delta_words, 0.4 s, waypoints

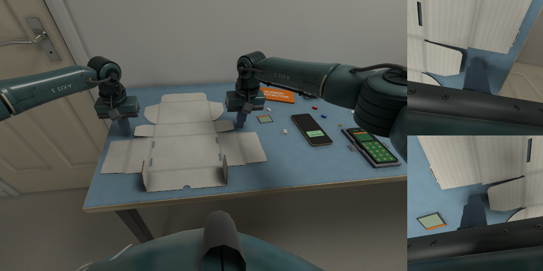R 125 439 480, -1 100 1, -100 -1 -9, 0. L -252 440 447, -2 100 -1, -100 -2 -10, 0. Base. Head 4 46. Camera 459, 0 72 70, 100 0 0

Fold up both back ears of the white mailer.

R left 16 up 1 near 1 L right 15 up 1 away 1
